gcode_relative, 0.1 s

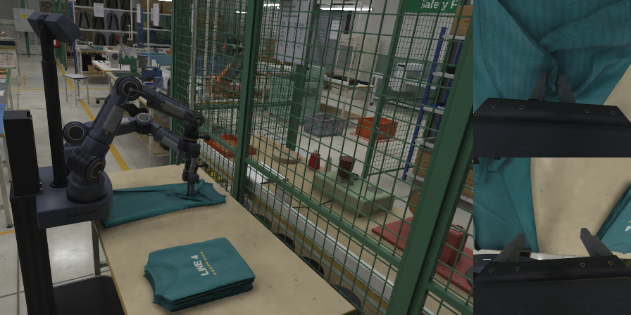R 471 -207 273, -20 -4 -98, 21 -98 0, 99. L 587 -12 31, 0 0 -100, 2 -100 0, 20. Base. Camera -93 -1622 904, 47 81 -35, 87 -48 8

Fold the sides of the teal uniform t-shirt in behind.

T2 G91 G1 X0.0 Y0.0 Z0.0 A0.0 B0.0 C0.0 S33.4
